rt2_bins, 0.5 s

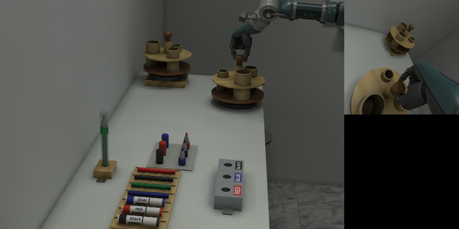R 507 -615 177, 1 -1 -100, 71 -71 1, 14, tips 12 28 125, 20 69 126, 6 45 70, -10 42 62, -21 40 56. Base. Camera 496 1391 723, 12 -92 -36, -99 -13 2

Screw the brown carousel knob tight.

0 128 128 128 128 128 128 201 126 109 133 125 147 132 128 128 128 128 128 128 128 128 128 128 128 128
